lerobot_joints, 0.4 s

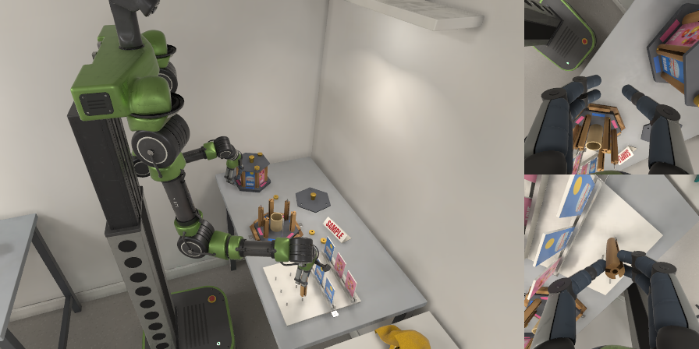R joints 25 2 97 37 -84 111, 492 -337 984, 0 0 -100, -71 -71 0, 14, tips 0 -15 143, 12 16 146, -12 17 146. L joints 0 -26 127 -27 -70 -137, 345 267 1014, 0 1 -100, 76 65 0, 29, tips 0 24 145, 12 -23 147, -12 -23 147. Torso joints 822. Base. Camera 151 -1021 2020, 20 77 -60, 97 -24 1
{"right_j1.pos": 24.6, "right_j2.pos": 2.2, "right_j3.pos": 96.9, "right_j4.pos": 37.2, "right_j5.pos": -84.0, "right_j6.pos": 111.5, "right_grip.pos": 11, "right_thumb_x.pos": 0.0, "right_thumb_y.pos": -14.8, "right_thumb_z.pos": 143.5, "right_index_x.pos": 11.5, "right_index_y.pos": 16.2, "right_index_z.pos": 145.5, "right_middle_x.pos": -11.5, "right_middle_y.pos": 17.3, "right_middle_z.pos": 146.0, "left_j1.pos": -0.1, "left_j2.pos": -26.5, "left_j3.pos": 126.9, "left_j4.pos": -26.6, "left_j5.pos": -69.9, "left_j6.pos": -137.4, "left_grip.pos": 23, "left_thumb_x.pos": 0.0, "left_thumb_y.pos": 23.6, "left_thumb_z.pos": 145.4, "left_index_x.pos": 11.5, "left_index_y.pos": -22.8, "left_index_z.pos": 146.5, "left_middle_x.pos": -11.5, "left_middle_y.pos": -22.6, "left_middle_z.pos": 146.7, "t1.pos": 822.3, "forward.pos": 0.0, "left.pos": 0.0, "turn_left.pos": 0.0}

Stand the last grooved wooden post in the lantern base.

{"right_j1.pos": 11.2, "right_j2.pos": -0.5, "right_j3.pos": 108.9, "right_j4.pos": 32.8, "right_j5.pos": -85.1, "right_j6.pos": 126.3, "right_grip.pos": 0, "right_thumb_x.pos": 0.0, "right_thumb_y.pos": 3.3, "right_thumb_z.pos": 135.3, "right_index_x.pos": 11.5, "right_index_y.pos": 2.6, "right_index_z.pos": 140.3, "right_middle_x.pos": -11.5, "right_middle_y.pos": 0.4, "right_middle_z.pos": 139.9, "left_j1.pos": -0.1, "left_j2.pos": -26.5, "left_j3.pos": 126.9, "left_j4.pos": -26.6, "left_j5.pos": -69.9, "left_j6.pos": -137.4, "left_grip.pos": 23, "left_thumb_x.pos": 0.0, "left_thumb_y.pos": 23.0, "left_thumb_z.pos": 145.3, "left_index_x.pos": 11.5, "left_index_y.pos": -23.1, "left_index_z.pos": 146.5, "left_middle_x.pos": -11.5, "left_middle_y.pos": -22.7, "left_middle_z.pos": 146.7, "t1.pos": 822.3, "forward.pos": 0.0, "left.pos": 0.0, "turn_left.pos": 0.0}
